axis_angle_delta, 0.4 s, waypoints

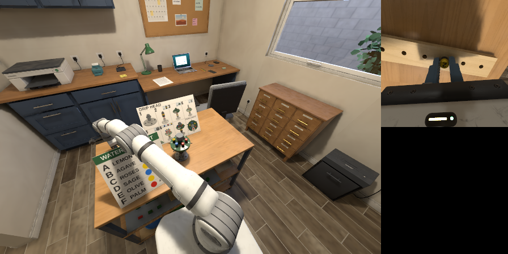R 689 398 32, 0 0 -100, 92 39 0, 17. Base. Camera 1 120 743, 68 -27 -68, -36 -93 0

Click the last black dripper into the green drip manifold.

position: 0.0 0.1 1.4; gripper: 1.1
base: 0.0 0.0 0.0
